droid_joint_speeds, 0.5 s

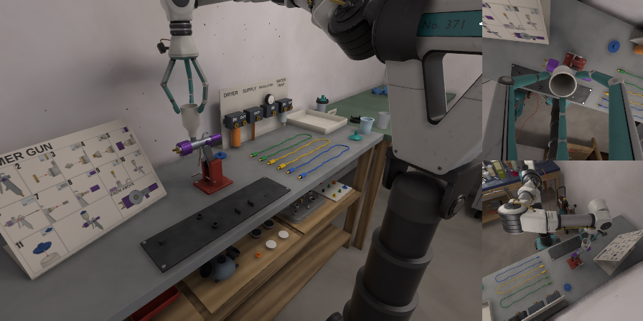R joints 37 114 -44 104 -73 81 -7, 314 -553 312, 0 0 -100, -100 -8 0, 62, tips 0 -38 200, 33 19 200, -32 18 200. Torso joints 501. Base. Camera 529 217 530, -40 -79 -46, -89 46 -2

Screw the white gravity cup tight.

[0.17, -0.08, -0.07, -0.01, -0.07, 0.11, -1.92, 0.64, 0.000, 0.000, 0.000, 0.000, 0.000, 0.000, 0.000, 0.000, 0.000, -0.001, 0.000, 0.000, 0.000]
